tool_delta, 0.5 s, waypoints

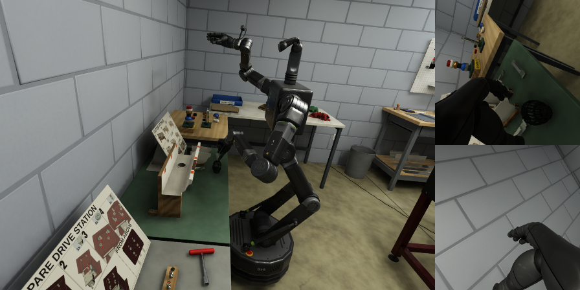R -40 -4 1627, -95 15 -28, -31 -35 88, 96, tips 15 -12 123, 21 106 124, 4 106 125, -13 107 122, -28 104 102. L 74 644 1323, -44 90 4, -4 2 -100, 75, tips 15 -2 124, 23 -92 126, 7 -92 126, -10 -40 66, -21 -39 60. Base. Camera 772, 4 40 92, 100 -9 0

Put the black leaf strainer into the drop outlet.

R500499500500500500500 L515490513498499500501t500500500i500500500m500500500r500500500l500500500 B500500500
